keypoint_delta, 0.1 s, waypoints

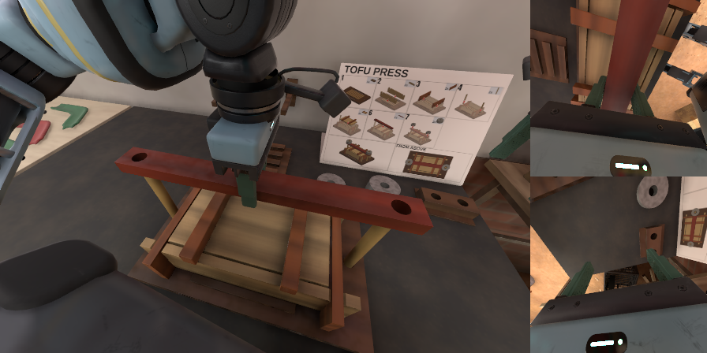R 392 194 199, -1 100 -1, 30 1 96, 95. L -16 209 181, 0 100 -1, -24 -1 -97, 42. Base. Head 22 46. Camera 418, 0 72 69, 100 0 0

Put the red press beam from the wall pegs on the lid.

R501500499497501501501501500 L501509499500501511496501491 B500500500 E500500
